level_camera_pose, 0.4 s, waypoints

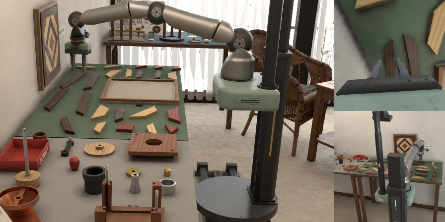R -392 528 2077, 0 100 0, 98 0 -20, 40. Base. Camera 569, 1 33 94, 100 -3 0
R402632769500600500598500480040 B500500500

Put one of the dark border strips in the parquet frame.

R402636768500600500598500481040
